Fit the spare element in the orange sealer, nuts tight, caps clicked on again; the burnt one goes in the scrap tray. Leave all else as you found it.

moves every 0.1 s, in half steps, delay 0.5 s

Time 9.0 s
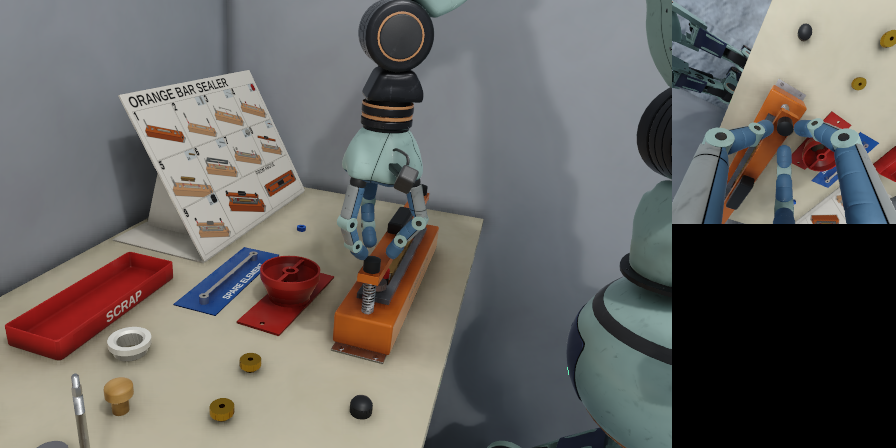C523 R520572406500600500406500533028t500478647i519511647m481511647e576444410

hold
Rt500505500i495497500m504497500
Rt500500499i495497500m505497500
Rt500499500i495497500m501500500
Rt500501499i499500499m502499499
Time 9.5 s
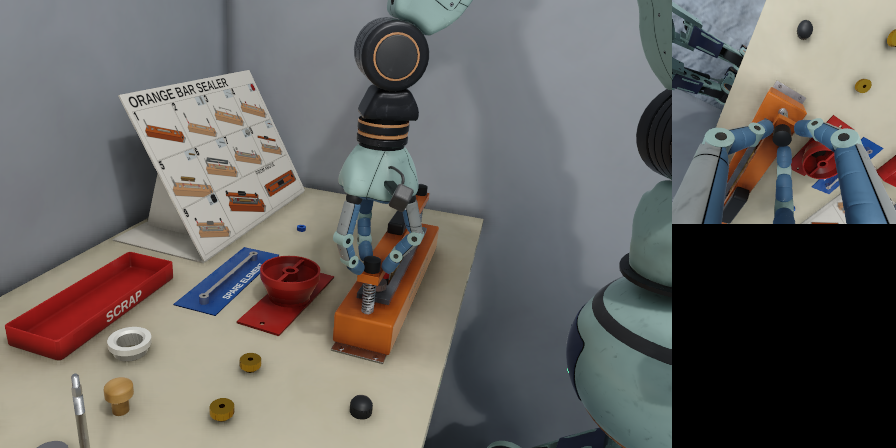C523 R519576406500600500405500533028t500478647i519511647m481511647e573445410

Rt500513495i487493492m514492492
Rt500521490i477487484m524486484
Rt500521489i476486483m526485482
hold
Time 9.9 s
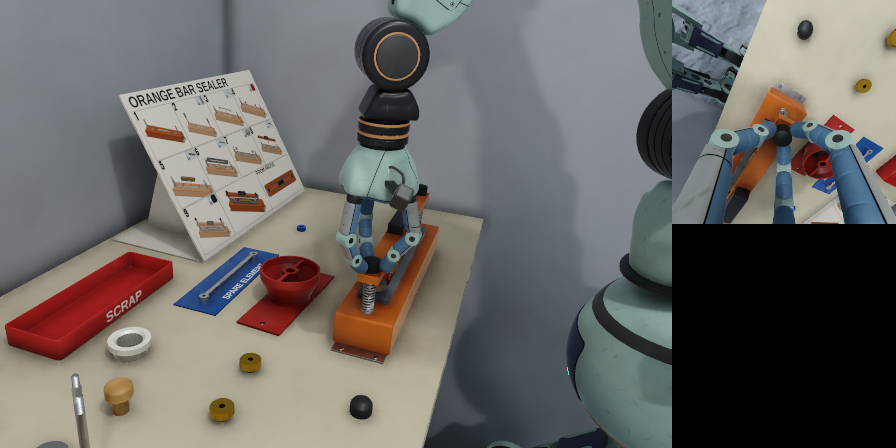C523 R519576406500600500405500533020t500481647i514508647m484509647e573445410

R501498502t500521489i476486482m527484481
R501496502500502500500t500523487i473484479m529483478
R503492501t500525485i470483476m532481475
R503490501t500526484i469482474m533480473
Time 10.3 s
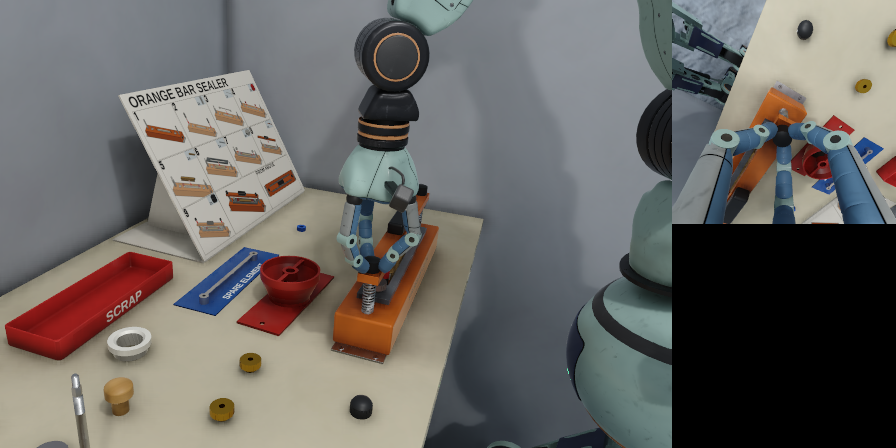C523 R519576406500600500405500533016t500483646i512507646m486508646e573445410

R503490501i469483474
R500492500t500521488i474487481m526482480
R500492500i473488481
R500490500t500520489i474488482m525482481
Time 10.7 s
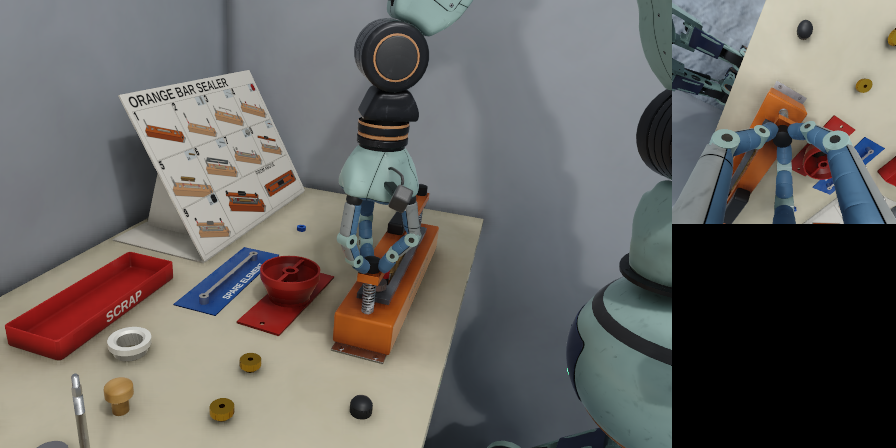C523 R519576406500600500406500534015t500484646i512507646m486509646e573445410

R500490500t500518490i476489484m523483483
R500494500
Ri476489484
hold
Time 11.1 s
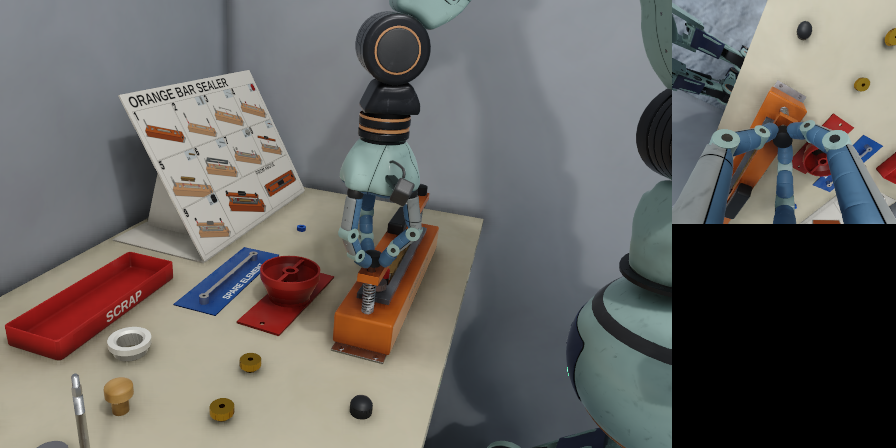C523 R520574406500600500406500534014t500484646i512505646m487509646e574444410

hold
hold
R497484491t500515493i480492488m519486487
R491474475t500512495i483494491m516487490
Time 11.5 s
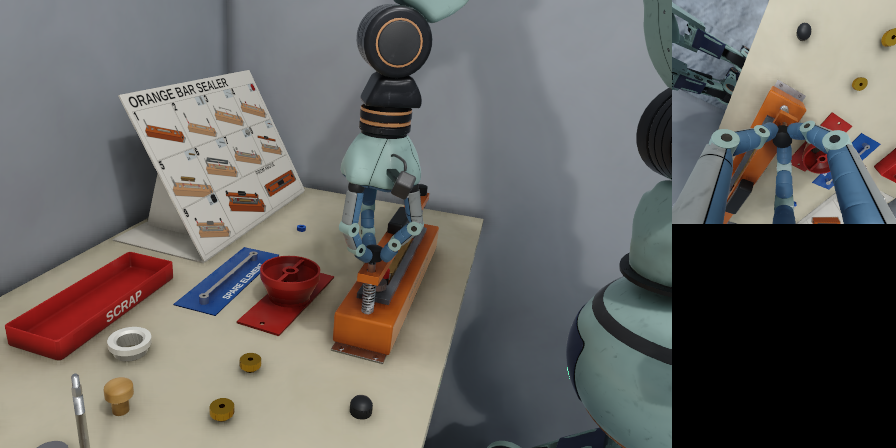C523 R520573406500600500406500534015t500484646i512506646m486508646e576444410

R485496450501500502500t500511495i486495492m514489491
R478530431t500510496i488496494m513490493
R476558430t500509496i490497495m512491493
R479576440t500510496i489496495m513491493
R486588454t500511495m514491492
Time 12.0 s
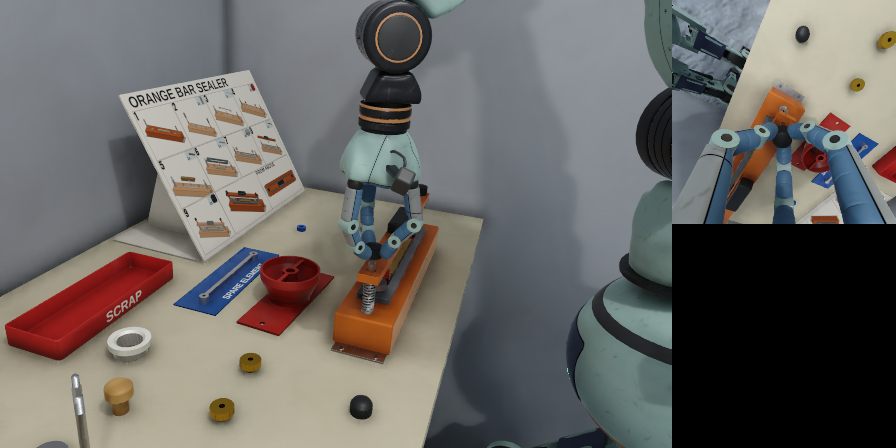C523 R519570405500600500406500534015t500483646i512506646m486508646e577443410

R490594465i488495494m515490491
R493590479i489495494
R497580491m514491492
R501554497t500510495
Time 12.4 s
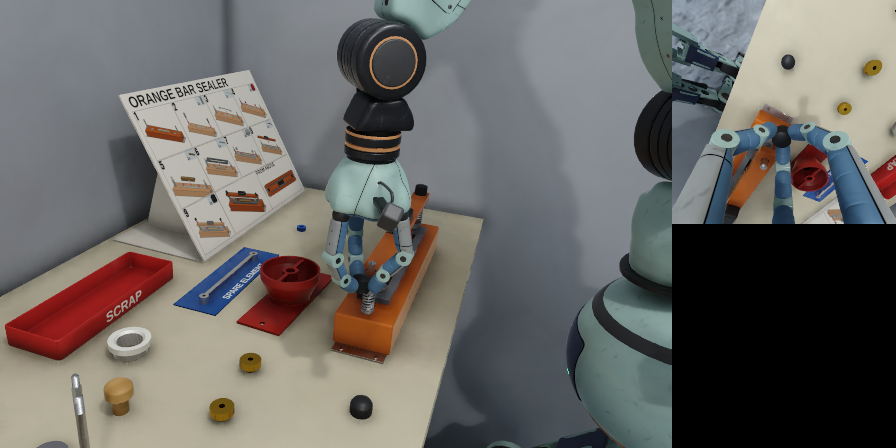C523 R515578391500600501406500534016t500483647i511507646m485507647e569447405

R502532499
R500514500t500508496i492497496m511492493
Rt500507497i494498497m509493495
hold
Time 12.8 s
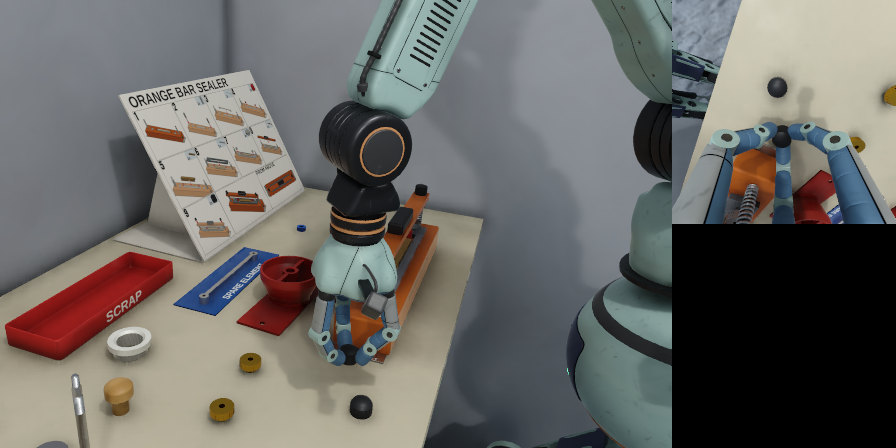C523 R513598384500600501406500534016t500483647i512507646m485508647e552458399

Rm510493495
Rt500505498i495498498m508495496
Rt500502499i498499499m503498499
Rt500499500i501501500m499500500
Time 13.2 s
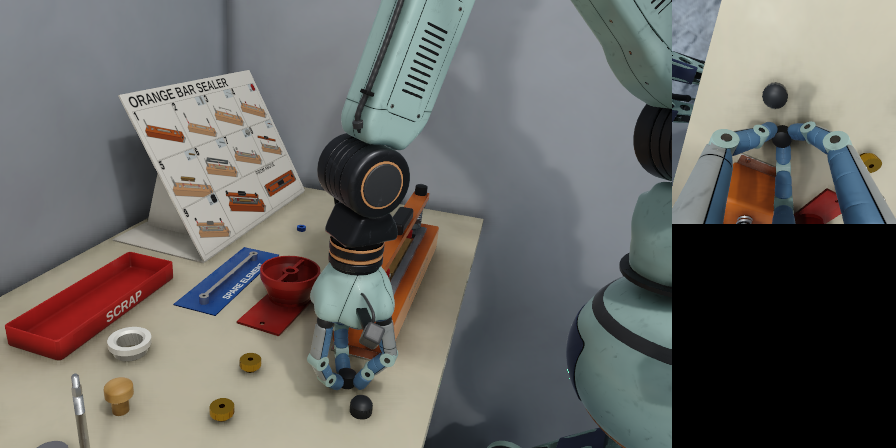C523 R513605384500600500406500534016t500483646i512507646m485508647e547463398

Rt500497500i503502500m497501500
Rt500496500i504502500m496502500
Ri503502500
Rt500499500i504502500
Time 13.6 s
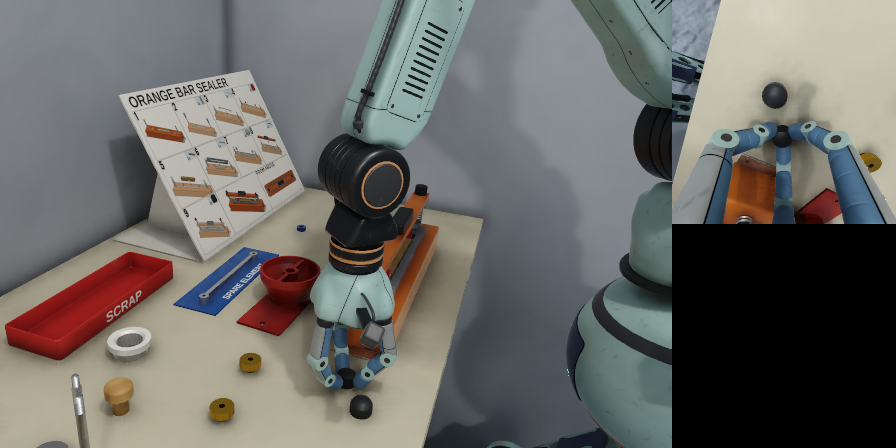C523 R513604384500600500406499534017t500482646i512507646m485508647e547463398

hold
hold
Rt500499500
R500496500
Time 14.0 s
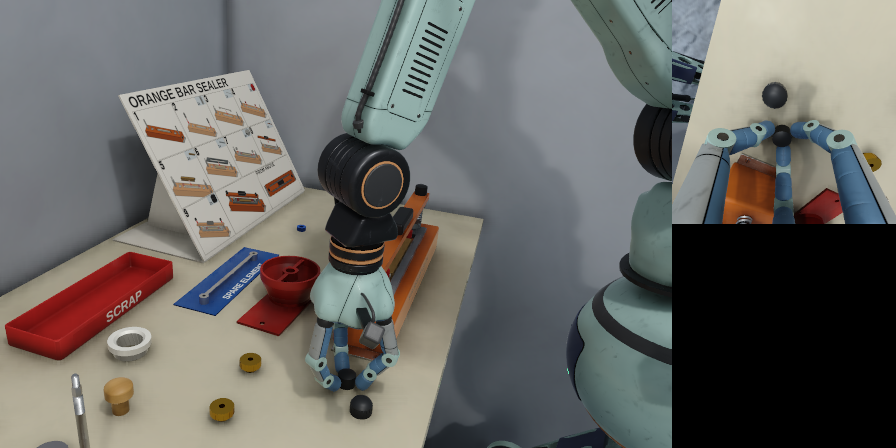C523 R513604384500600500406499534024t500479647i516509646m481510647e547463398

R500470500
R501442502
R501418504
R503404508
R509402526
